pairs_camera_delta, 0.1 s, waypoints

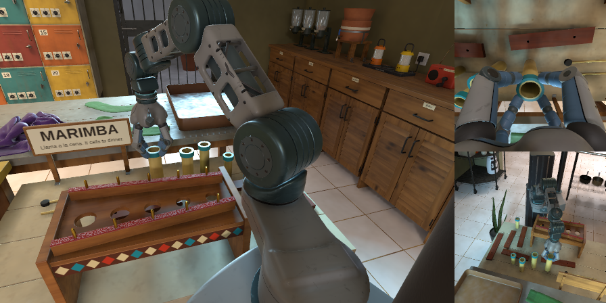R -235 -8 840, -2 87 50, -89 -25 39, 46, tips 0 -32 156, 32 0 157, 0 32 157, -32 0 157. Base. Camera 1302, 2 -87 -49

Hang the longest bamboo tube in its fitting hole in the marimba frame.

position x=+1 y=-40 z=-23 grip=-14 thumb thumb_x=+0 thumb_y=+10 thumb_z=-3 index index_x=-17 index_y=+0 index_z=-7 middle middle_x=+0 middle_y=-17 middle_z=-6 ring ring_x=+18 ring_y=+0 ring_z=-7 | base forward=+0 left=+0 turn_left=+0.1
